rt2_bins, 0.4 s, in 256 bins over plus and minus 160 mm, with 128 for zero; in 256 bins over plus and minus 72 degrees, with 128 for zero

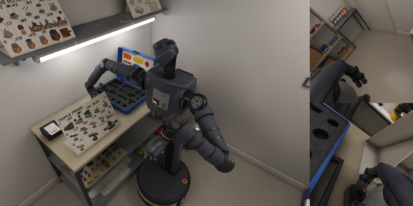R 149 -637 34, 0 0 -100, 16 99 0, 32, tips 14 22 124, 24 70 125, 6 69 125, -10 40 59, -21 40 53. L 437 201 385, 0 0 -100, -94 34 0, 21, tips 15 -29 125, 24 -65 125, 7 -65 125, -10 -41 66, -21 -39 60. Base. Camera 880 552 1192, -61 -47 -64, -63 78 2

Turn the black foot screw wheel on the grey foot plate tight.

0 128 129 128 127 128 51 209 128 124 130 128 130 129 128 130 129 128 128 127 128 129 127 128 128 128 128 128 128 198 128 128 128 128 128 128 128 128 128 128 128 128 128 128 128 128 128 128
